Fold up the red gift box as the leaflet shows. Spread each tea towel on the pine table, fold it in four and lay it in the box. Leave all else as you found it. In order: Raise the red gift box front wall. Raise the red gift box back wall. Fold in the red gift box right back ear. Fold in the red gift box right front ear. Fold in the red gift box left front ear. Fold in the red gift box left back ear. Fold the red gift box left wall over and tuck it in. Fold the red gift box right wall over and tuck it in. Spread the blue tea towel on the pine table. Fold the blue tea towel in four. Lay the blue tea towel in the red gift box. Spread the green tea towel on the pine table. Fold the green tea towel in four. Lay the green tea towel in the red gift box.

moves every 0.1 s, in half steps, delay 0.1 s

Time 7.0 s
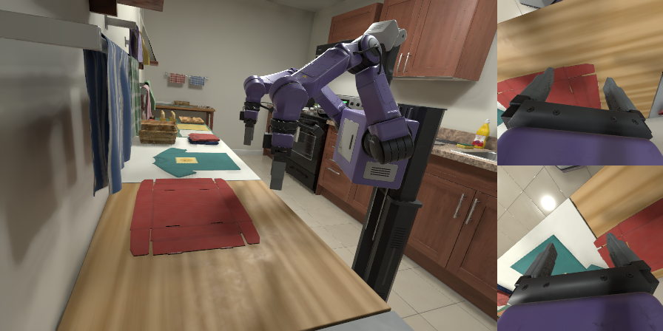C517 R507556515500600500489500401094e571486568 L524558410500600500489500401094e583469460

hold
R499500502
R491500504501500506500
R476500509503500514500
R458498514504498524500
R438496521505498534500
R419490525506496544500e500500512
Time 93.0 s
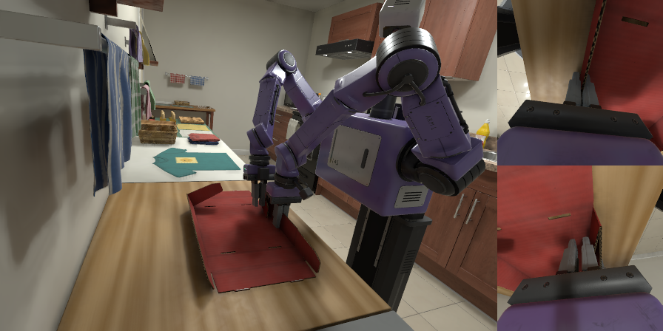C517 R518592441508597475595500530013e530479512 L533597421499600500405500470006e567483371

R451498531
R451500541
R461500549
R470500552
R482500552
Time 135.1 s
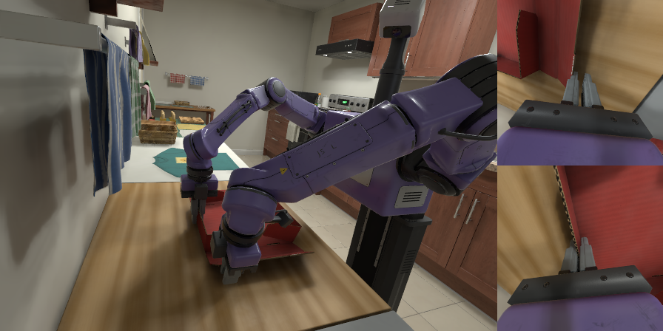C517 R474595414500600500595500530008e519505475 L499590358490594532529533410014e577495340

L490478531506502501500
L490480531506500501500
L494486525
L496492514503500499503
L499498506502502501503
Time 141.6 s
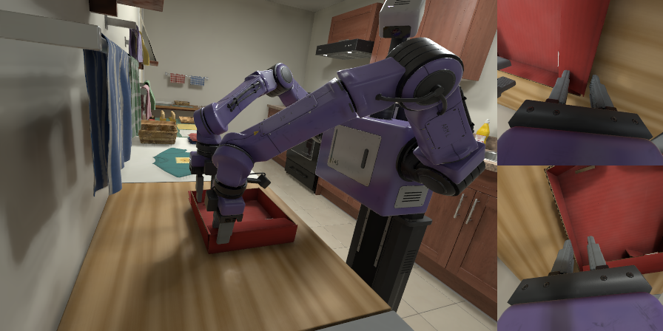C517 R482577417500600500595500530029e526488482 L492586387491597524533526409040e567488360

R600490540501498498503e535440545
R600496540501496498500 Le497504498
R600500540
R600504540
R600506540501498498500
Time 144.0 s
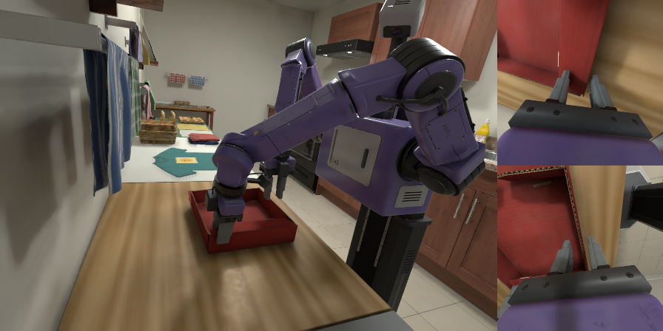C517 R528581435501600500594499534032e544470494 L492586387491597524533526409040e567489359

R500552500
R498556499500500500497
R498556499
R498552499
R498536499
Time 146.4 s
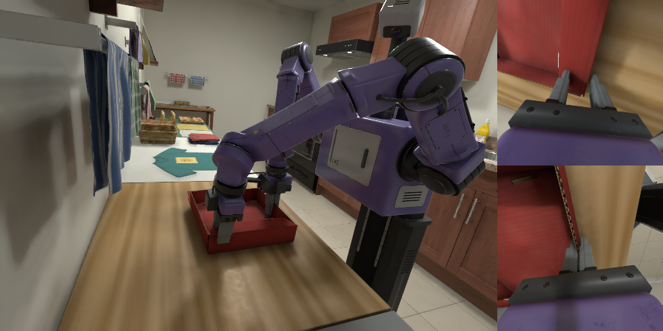C517 R528595435501600500594499535007e540474486 L492585386491597523533525409039e567488359

L502486497
hold
hold
hold
hold
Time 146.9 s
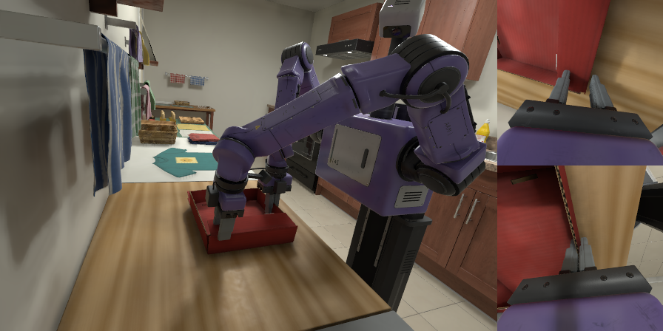C517 R528595435501600500594499534007e540474486 L493583386491597523533525409039e568487359

L500506500498500499500
L501510503498498499500
L500514504497498498500
L500516504
L501518503497498498500
L502518501494500499497
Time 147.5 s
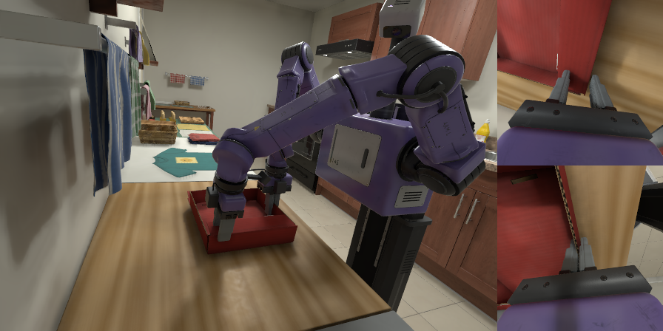C517 R528595435501600500594499534007e540474486 L493585386492597522534523409039e567487361

L503518499494500499500
L501518498492500498500
L501518498495500497500
hold
hold
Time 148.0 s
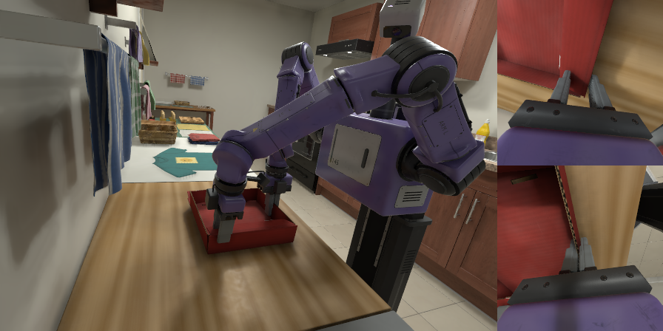C517 R528595435500600500594500534007e540474486 L493587386492598519534520408036e566487363

hold
hold
L502508501497500498500
L501504503495500497500
L500500504493500496500
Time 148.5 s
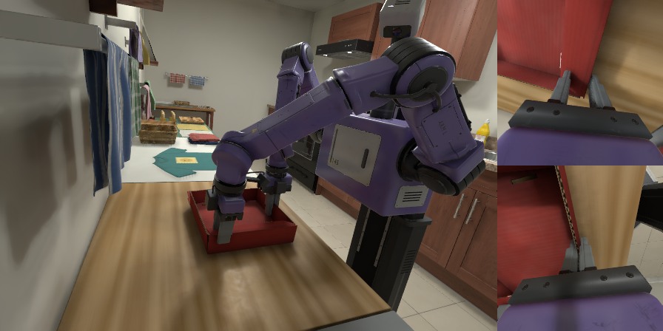C517 R528595435500600500594499534007e540474486 L493587386493598518535520408036e566487363

L499498506493500496500
L500502504492500498500
L499506502494500499497
L500508500
L501510498497500498500
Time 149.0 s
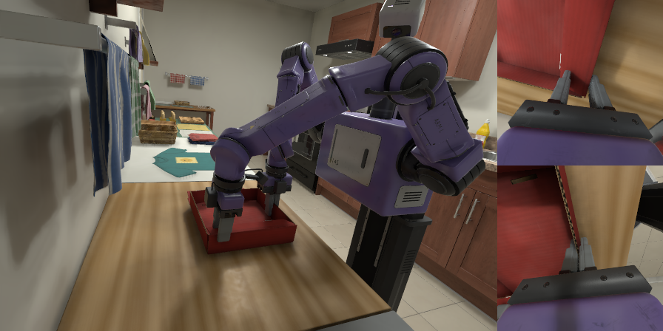C517 R528595435501600500594499534007e540474486 L492586387494599514535515407034e565487366

L501512498497500498500
L501514498497500498500
L500512500497500498500
hold
L500508500
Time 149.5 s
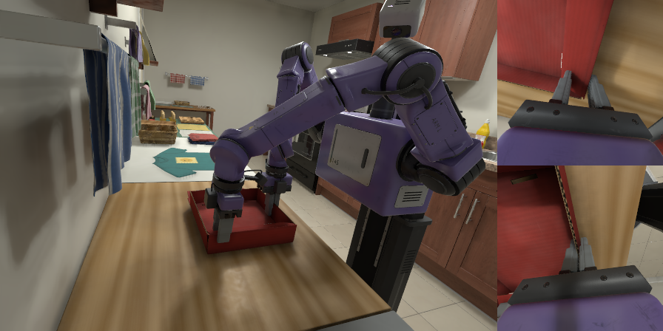C517 R528595435500600500594499534007e540474486 L492587387495599512535513407033e564487368

hold
hold
L501510498498500499497
L502512497497500498500
L502516497495500497496
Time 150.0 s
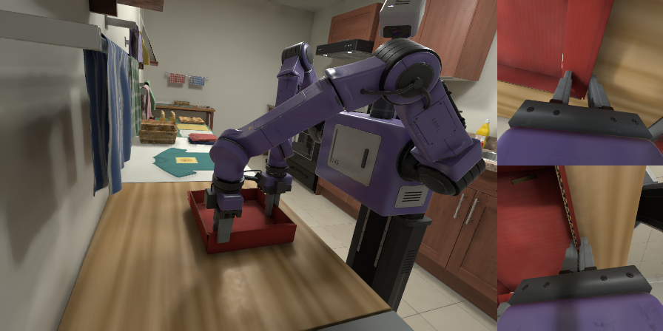C517 R528595435500600500594499534007e540474486 L492588387495599511535512407032e564487368

L502518497493500496493
L503518495493500496500
L502518497492500498494
L501518494490500496500
L502518497490500496500
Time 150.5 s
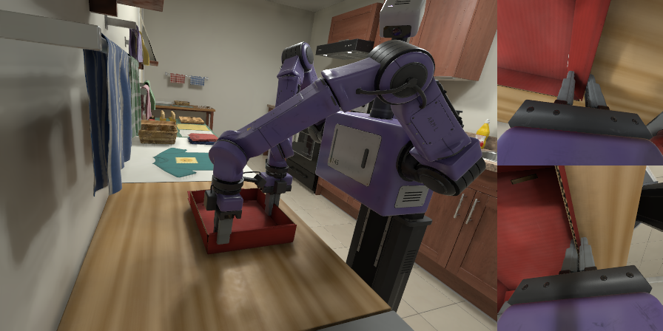C517 R528595435500600500594500534007e540474486 L493589386497600506535507407023e563487371

hold
hold
hold
hold
L500508496498500499497
L501510494497500498493
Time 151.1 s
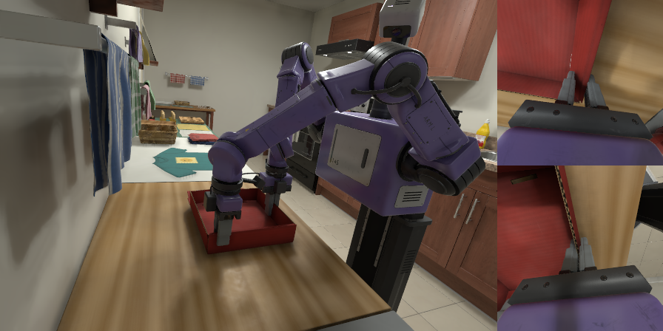C517 R528595435500600500594499534007e540474486 L493590386498600504535504407022e562488372

L502510492495500497500
L502510492493500496490
L502510492495500497489
L502510492
hold
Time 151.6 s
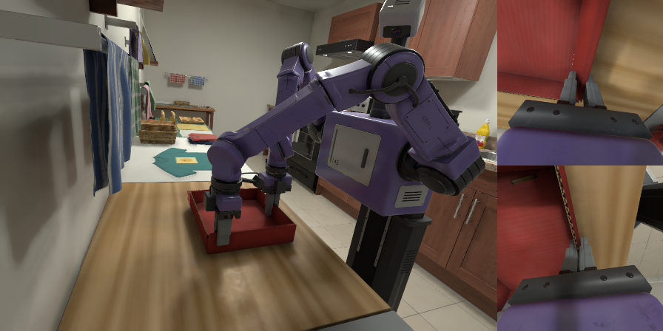C517 R528595435500600500594500534007e540474485 L493590386499600501535501407018e561488374

L501510494498500499491
L502510492
L502512492497500498500
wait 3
L502514492
hold
L502516492
hold
hold
L500512496497500498510
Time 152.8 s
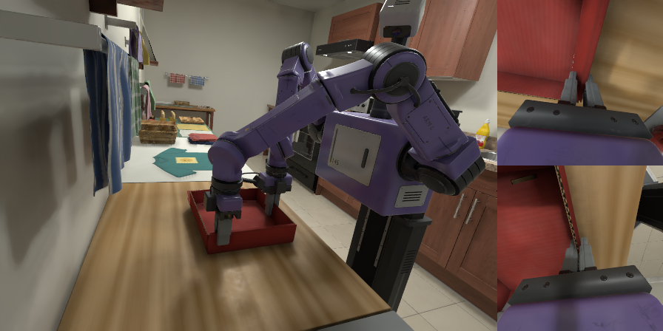C517 R528595435500600500594500535007e540474485 L493590386499600502535502407017e562488373

L499510502497500498507
L498510503
L498508503
L498512503
L498516503498500499503
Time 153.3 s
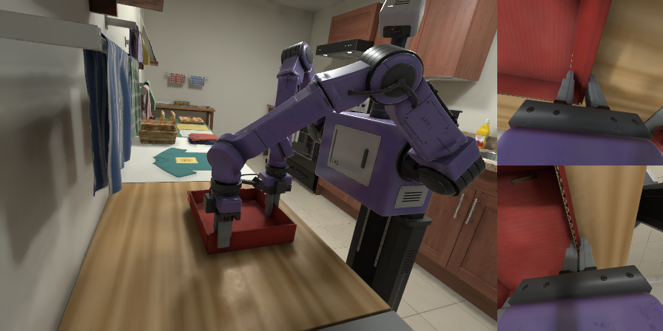C517 R528595435501600500594499535007e540474486 L493591386500600501536501407025e561488374

L498518503
L498518503
L498518503
L499518502
L499514502
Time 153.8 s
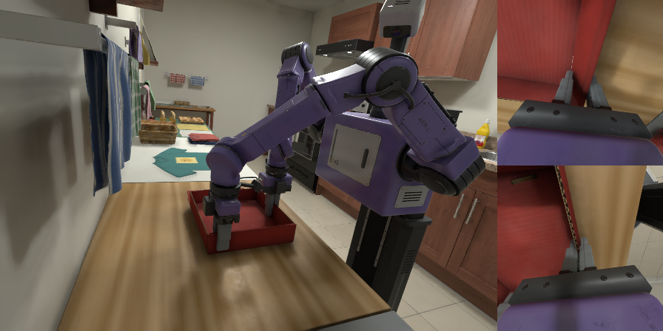C517 R528595435500600500594499534007e540474486 L493594386500600501535501407028e559490375

hold
hold
hold
L502504497498500499492
L501500494498500499490
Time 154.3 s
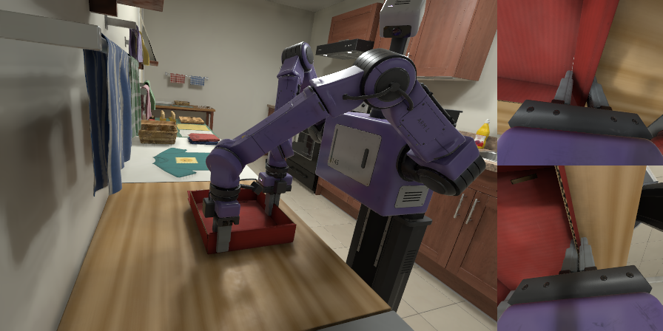C517 R528595435500600500594500534007e540474486 L493595387500600501536501407027e559490375

L502498492
L504498490497500498490
L504500490497500498490
L504502490
L504502490
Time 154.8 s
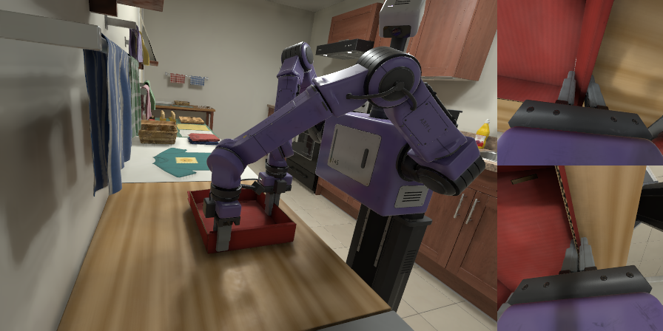C517 R528595435501600500594500534007e540474486 L493594386499600503535503407021e560489373

hold
L503502495492500498492
L503502495492502498490
L501502494492502498490
hold
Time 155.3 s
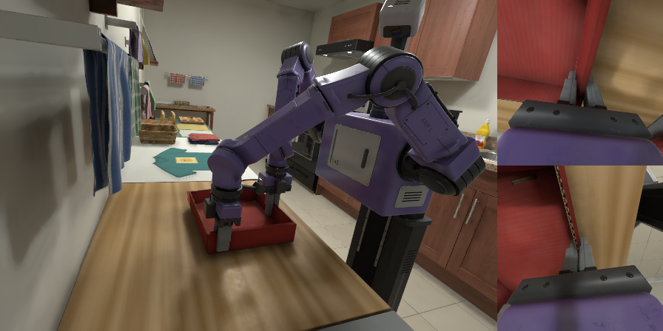C517 R528595435501600500594500535007e540474486 L493594385499600503535503407016e561489373

hold
L502502497495500497492
L502502497495500497492
hold
hold
hold
